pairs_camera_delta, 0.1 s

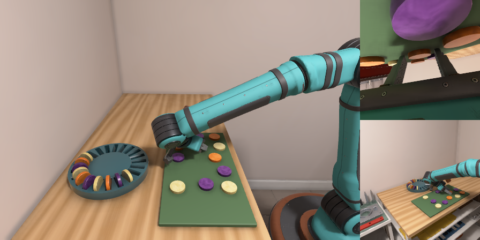R 65 94 767, 44 28 85, -82 -27 51, 58. Base. Camera 455, 1 -89 -45

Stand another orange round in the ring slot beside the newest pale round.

position x=+0 y=+0 z=+0 grip=-14
